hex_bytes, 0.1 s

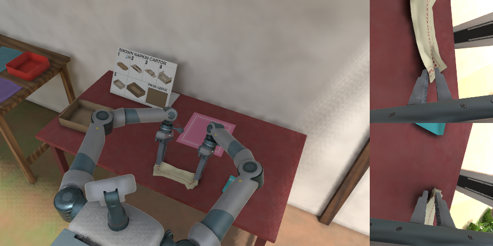R 89 1331 957, -32 79 -52, -34 -61 -72, 19. L -106 1331 1049, -19 79 -58, -33 -61 -72, 17. Base. Camera 2158, 1 70 71, 100 -2 0

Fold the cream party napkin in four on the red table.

8037D778B87F7F07F1D4D80C7CB78A86B806808D35800800800
